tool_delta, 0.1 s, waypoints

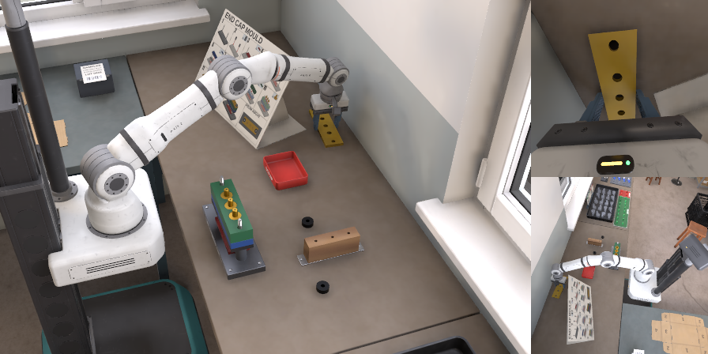R 190 1259 1741, -4 98 17, -98 -1 -21, 58. Base. Camera 2015, 0 65 76, 100 0 0

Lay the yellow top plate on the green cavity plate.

R503505475500500500490 B500500500
